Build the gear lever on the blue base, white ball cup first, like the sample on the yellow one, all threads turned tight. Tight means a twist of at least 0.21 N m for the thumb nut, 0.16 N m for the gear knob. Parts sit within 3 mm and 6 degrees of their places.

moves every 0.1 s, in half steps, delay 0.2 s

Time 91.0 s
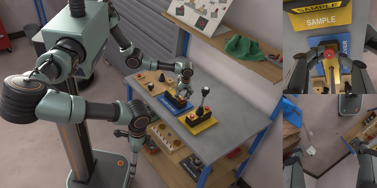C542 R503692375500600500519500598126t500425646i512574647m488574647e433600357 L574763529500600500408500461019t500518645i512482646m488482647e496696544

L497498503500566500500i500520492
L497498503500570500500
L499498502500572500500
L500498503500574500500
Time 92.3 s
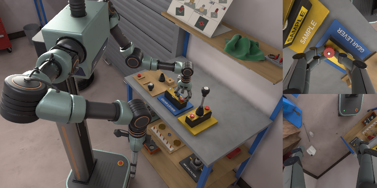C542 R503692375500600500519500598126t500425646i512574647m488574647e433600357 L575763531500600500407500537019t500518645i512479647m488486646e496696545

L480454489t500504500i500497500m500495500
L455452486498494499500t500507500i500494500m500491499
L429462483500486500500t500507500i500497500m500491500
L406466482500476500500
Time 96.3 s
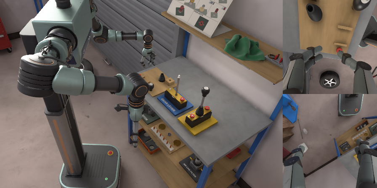C542 R502691408500600500503500600126t500425646i512574647m488574647e436600377 L519756613500600499424500435038t500528645i512473647m488474646e440695611

L458534501
L438550503
L436554502
L446550500
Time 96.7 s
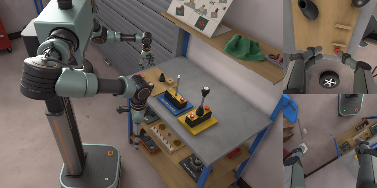C542 R503692407500600500503500600126t500425646i512574647m488574647e437600377 L515761612500600500424500435038t500528645i512473647m488474646e437695611

L463538498
L481520498
L493504499
hold
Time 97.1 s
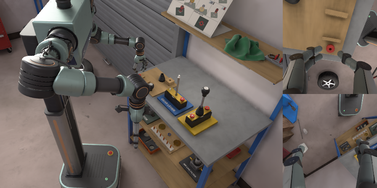C542 R502692407500600500503500600126t500425646i512574647m488574647e437600377 L505771612500600500424500435038t500528645i512473647m488474646e428696611

hold
hold
hold
L499500502
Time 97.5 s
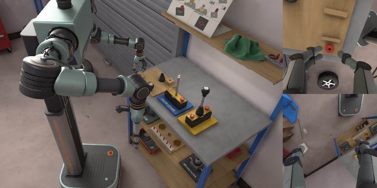C542 R503692407500600500503500600126t500425646i512574647m488574647e437600377 L505771612500600500424500435038t500528645i512473647m488474646e427696612

L499500502
hold
hold
hold
L497512500501498498500
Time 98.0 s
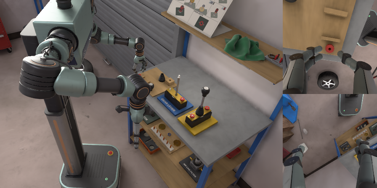C542 R503692407500600500503500600126t500425646i512574647m488574647e437600377 L505771612500600500424500435038t500528645i512473647m488474646e427696612

L497526500
L497530500
L499526502
L497524500
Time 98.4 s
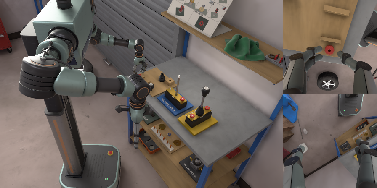C542 R502692407500600500503500600126t500425646i512574647m488574647e437600377 L504774612500600500425500434038t500528645i512473647m488474646e427697610

L499520502
L499510502
hold
hold
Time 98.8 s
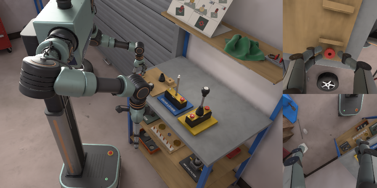C542 R503692407500600500503500600126t500425646i512574647m488574647e437600377 L505780612500600500425500434038t500528645i512473647m488474646e428698608

L497498500t500496500i500505499m500503500
Lm500504500
Lt500495500i500505500
Lt500496500i500504500m500504500
Lt500496500i500504500m500504500
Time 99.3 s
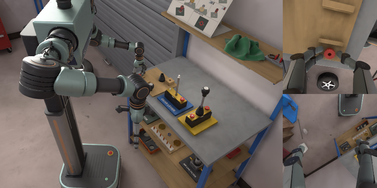C542 R503692407500600500503500600126t500425646i512574647m488574647e437600377 L505780612500600500424500434032t500525645i512476646m488476646e428698607

Lt500496500i500505500
Lt500496500i500505500m500504500
Lt500498500
Lt500501500i500499500m500504501
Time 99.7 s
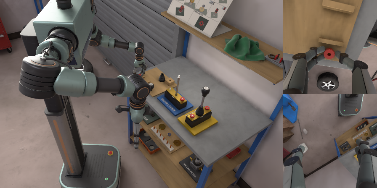C542 R503692407500600500503500600126t500425646i512574647m488574647e437600377 L504780612500600500424500434024t500521645i512480646m488480646e428698607

Lt500495499i500503499m500502500
Lt500487495i500509496m500507497
Lt500480492i500515495m500512495
L500496500t500485494i500512496m500510496
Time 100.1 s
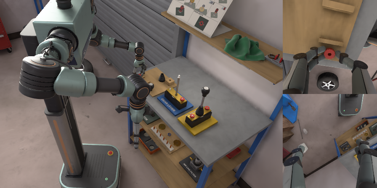C542 R503692407500600500503500600126t500425646i512574647m488574647e437600377 L504780612500600500424500434022t500521646i512481647m488481647e428698607

L503478497m500510496
L509458489500504500500i500512496m500511496
L527458470502520501500t500485494
L549468450502540501500i500513496
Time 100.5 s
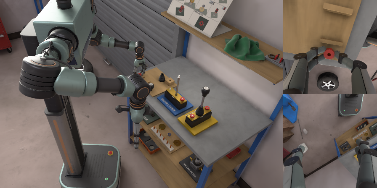C542 R503692407500600500503500600126t500425646i512574647m488574647e437600377 L505777611500600500424500435019t500518645i512482646m488482646e428698608

L567470428500566500500t500484494m500512496
L576470420500586500500
L578468417500600500500t500483493i500514495m500513496
L575468422500606500500t500481492i500516494m500515495
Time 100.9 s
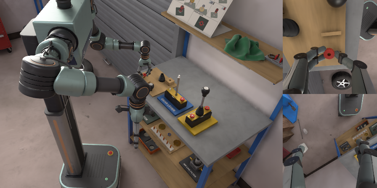C542 R502692407500600500503500600126t500425646i512574647m488574647e437600377 L516770600500600500406501467019t500518645i512482646m488482646e435701600

L569470425500608500500t500480491m500515494
L572470425500610500500
L573470423500610500500
L576468420500610500500
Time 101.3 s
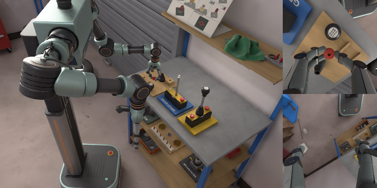C542 R503692407500600500503500600126t500425646i512574647m488574647e437600377 L533764583500600500409500541019t500518645i512482646m488482646e451702584

L577468418500604500500
L576468420500596500500
L563474433500574500500
L546478450501550498500
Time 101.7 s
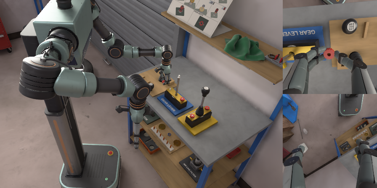C542 R503692407500600500503500600126t500425646i512574647m488574647e436600377 L549757565500600500463500593019t500518645i512482646m488482646e468696570

L523488475501526498500
L504494495498508499500
hold
hold
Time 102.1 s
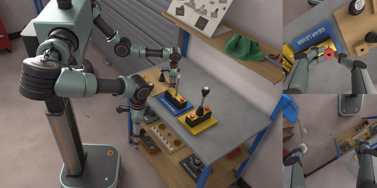C542 R503692406500600500503500600126t500425646i512574647m488574647e436600377 L558754556500600501494499600019t500518645i512482646m488482646e479688563

hold
hold
L499510502
L497520500
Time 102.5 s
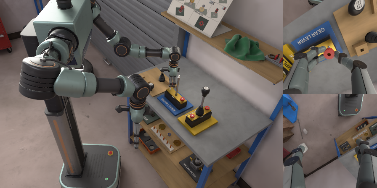C542 R503692407500600500503500600126t500425646i512574647m488574647e436600377 L558754556500600500494500600019t500518645i512482646m488482646e478688563

L496522502
L496516502
L497514503
L497514503
